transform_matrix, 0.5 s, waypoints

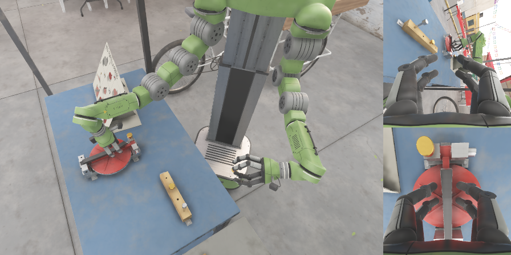R 551 -485 885, -14 15 -98, 70 71 0, 36, tips 18 -26 146, 18 26 147, -18 26 147, -18 -26 147. L 576 57 1011, 15 -95 -28, -30 -31 90, 36, tips 18 26 147, 18 -26 147, -18 -26 147, -18 26 147. Base. Camera 1004 -30 1768, -60 -14 -79, -27 96 4
right matrix: -0.698 0.702 -0.141 0.551 0.687 0.712 0.145 -0.485 0.202 0.005 -0.979 0.885; gripper: 0.036; thumb: 0.018 -0.026 0.146; index: 0.018 0.026 0.147; middle: -0.018 0.026 0.147; ring: -0.018 -0.026 0.147
left matrix: 0.941 -0.301 0.155 0.576 0.057 -0.311 -0.949 0.057 0.333 0.902 -0.275 1.011; gripper: 0.036; thumb: 0.018 0.026 0.147; index: 0.018 -0.026 0.147; middle: -0.018 -0.026 0.147; ring: -0.018 0.026 0.147
base: 0.000 0.000 0.000

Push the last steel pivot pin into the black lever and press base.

right matrix: -0.706 0.696 -0.130 0.557 0.684 0.718 0.128 -0.490 0.182 0.002 -0.983 0.934; index: 0.018 0.026 0.146
left matrix: 0.941 -0.301 0.155 0.576 0.057 -0.310 -0.949 0.057 0.333 0.902 -0.274 1.011; middle: -0.018 -0.027 0.147; ring: -0.018 0.027 0.147
base: 0.000 0.000 0.001
